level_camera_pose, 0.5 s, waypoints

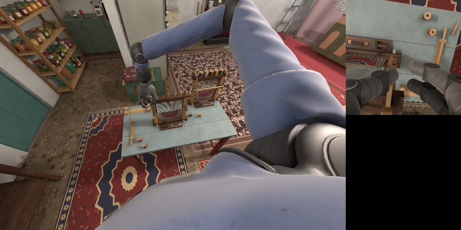R -173 619 548, -5 100 -1, -97 -5 -26, 13, tips 0 -19 177, 15 17 178, -15 17 178. Base. Head -23 53. Camera 995, 0 81 59, 100 0 0
R457655387495600499403495474013t500500500i500500500m500500500 B500500500 E500500

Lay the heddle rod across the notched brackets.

R456655389494600499404494473014
